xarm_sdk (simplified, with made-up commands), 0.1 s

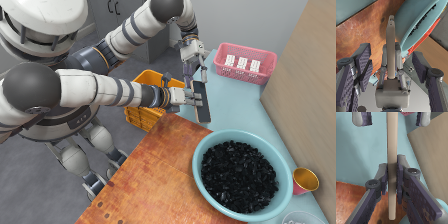R 377 291 134, 36 78 -51, 71 13 69, 10. L 339 353 162, 61 -61 -51, 71 12 70, 60. Camera 599 -173 656, -39 52 -76, 80 60 0
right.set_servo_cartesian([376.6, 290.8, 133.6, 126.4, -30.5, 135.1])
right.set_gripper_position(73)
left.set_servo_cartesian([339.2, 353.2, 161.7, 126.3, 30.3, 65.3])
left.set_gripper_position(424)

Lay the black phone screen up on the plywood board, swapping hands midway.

right.set_servo_cartesian([376.7, 290.7, 134.3, 126.2, -30.6, 135.1])
right.set_gripper_position(7)
left.set_servo_cartesian([338.1, 354.1, 162.7, 126.3, 30.3, 65.3])
